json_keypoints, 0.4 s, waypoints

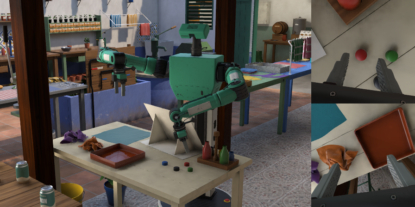R 545 -316 377, -1 0 -100, 56 83 0, 79. L 598 138 102, -14 27 -95, 89 46 0, 46. Base. Camera 2605 885 887, -88 -41 -24, -42 91 -1
{"right": {"points": [545.8, -316.8, 496.6, 517.2, -357.4, 376.7, 572.1, -275.2, 376.5]}, "left": {"points": [614.6, 105.9, 216.4, 627.2, 153.5, 102.1, 568.4, 123.1, 102.1]}, "base": [0.0, 0.0, 0.000]}

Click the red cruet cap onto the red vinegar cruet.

{"right": {"points": [545.6, -316.0, 496.8, 516.9, -356.7, 377.0, 571.8, -274.6, 376.7]}, "left": {"points": [616.2, 105.7, 150.0, 628.3, 152.7, 35.4, 569.5, 122.3, 35.8]}}
